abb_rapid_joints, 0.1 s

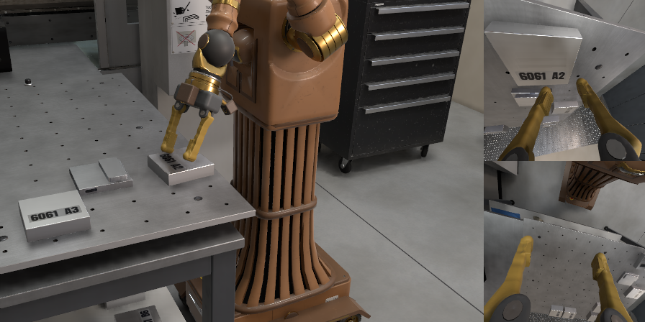R joints 136 32 86 99 131 103 -110, 363 -124 292, 0 0 -100, 0 100 0, 100. L joints 147 0 -29 116 82 -13 -72, 483 441 65, 46 23 -85, -45 89 0, 42. Torso joints 321. Camera 819 1378 511, -41 -81 -43, -90 44 3
T_ROB_R: MoveAbsJ [135.8,32.0,85.9,98.6,131.0,103.4,-109.8], vmax, fine, tool0;
T_ROB_R: g_MoveTo 100.0;
T_ROB_L: MoveAbsJ [147.2,0.3,-29.3,115.6,81.6,-12.7,-71.8], vmax, fine, tool0;
T_ROB_L: g_MoveTo 42.2;
Set_torso [321.4];

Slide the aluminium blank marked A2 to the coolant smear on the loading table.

T_ROB_R: MoveAbsJ [135.8,31.9,85.9,98.5,131.0,103.4,-109.8], vmax, fine, tool0;
T_ROB_L: MoveAbsJ [151.2,12.7,-20.4,115.6,84.2,1.6,-84.2], vmax, fine, tool0;
